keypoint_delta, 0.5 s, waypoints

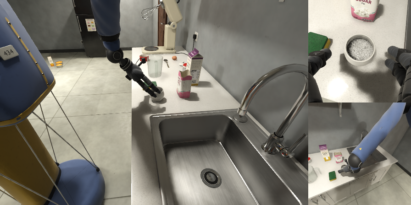R -16 412 747, 62 76 23, 35 0 -94, 118, tips 0 -72 177, 15 69 178, -15 69 178. Camera 1413, 0 57 82, 100 0 0

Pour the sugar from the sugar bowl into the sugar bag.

R527549510508497485496499516t500513501i500489501m500489501
